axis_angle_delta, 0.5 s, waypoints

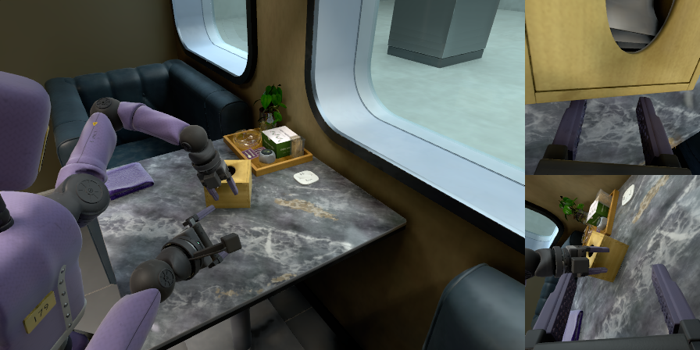R 375 173 162, 20 96 -20, 58 -28 -77, 68. L 296 407 70, 29 18 -94, 92 22 32, 44. Camera 592 -293 605, -22 81 -54, 97 25 -2

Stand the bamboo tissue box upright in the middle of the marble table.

right position: 0.0 0.0 0.0
left position: 1.1 -4.4 7.0; rotation: -0.73 -0.29 -0.61 0.1; gripper: 6.8
